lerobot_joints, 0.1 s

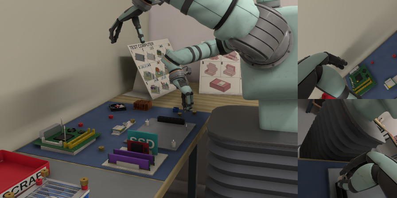R joints 38 71 -48 122 131 -90 -53, 296 -218 67, 0 -2 -100, -64 77 -1, 6, tips 13 30 105, 20 49 105, 5 49 105. L joints 123 39 -84 103 112 -99 123, 461 -33 343, 0 0 -100, -100 0 0, 81, tips 13 10 103, 18 -89 104, 3 -90 105. Torso joints 254. Base. Camera 82 979 449, 28 -92 -27, -96 -29 0
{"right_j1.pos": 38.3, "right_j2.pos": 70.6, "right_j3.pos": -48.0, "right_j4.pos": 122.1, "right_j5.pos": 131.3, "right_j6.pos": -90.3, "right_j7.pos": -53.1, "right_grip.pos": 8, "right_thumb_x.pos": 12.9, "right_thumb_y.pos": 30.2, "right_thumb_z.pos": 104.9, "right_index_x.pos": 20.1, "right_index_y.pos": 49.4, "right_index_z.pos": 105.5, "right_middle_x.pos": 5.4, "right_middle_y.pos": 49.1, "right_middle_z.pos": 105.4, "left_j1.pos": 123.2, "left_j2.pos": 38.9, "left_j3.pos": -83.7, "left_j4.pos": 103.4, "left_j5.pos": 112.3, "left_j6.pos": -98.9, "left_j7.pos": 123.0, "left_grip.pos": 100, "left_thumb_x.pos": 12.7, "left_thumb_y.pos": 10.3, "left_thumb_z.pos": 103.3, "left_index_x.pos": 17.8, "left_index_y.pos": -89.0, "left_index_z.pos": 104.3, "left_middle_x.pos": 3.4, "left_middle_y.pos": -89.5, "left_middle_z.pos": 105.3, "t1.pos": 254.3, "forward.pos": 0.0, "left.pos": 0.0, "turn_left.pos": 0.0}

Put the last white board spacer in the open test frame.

{"right_j1.pos": 42.1, "right_j2.pos": 63.6, "right_j3.pos": -51.7, "right_j4.pos": 125.2, "right_j5.pos": 125.6, "right_j6.pos": -88.2, "right_j7.pos": -43.7, "right_grip.pos": 0, "right_thumb_x.pos": 13.6, "right_thumb_y.pos": 35.5, "right_thumb_z.pos": 103.5, "right_index_x.pos": 20.1, "right_index_y.pos": 46.7, "right_index_z.pos": 104.8, "right_middle_x.pos": 5.3, "right_middle_y.pos": 46.9, "right_middle_z.pos": 104.5, "left_j1.pos": 123.2, "left_j2.pos": 38.9, "left_j3.pos": -83.6, "left_j4.pos": 103.4, "left_j5.pos": 112.3, "left_j6.pos": -98.8, "left_j7.pos": 123.0, "left_grip.pos": 100, "left_thumb_x.pos": 12.7, "left_thumb_y.pos": 10.3, "left_thumb_z.pos": 103.3, "left_index_x.pos": 17.8, "left_index_y.pos": -89.0, "left_index_z.pos": 104.3, "left_middle_x.pos": 3.4, "left_middle_y.pos": -89.5, "left_middle_z.pos": 105.3, "t1.pos": 254.3, "forward.pos": -0.1, "left.pos": 0.1, "turn_left.pos": 0.0}
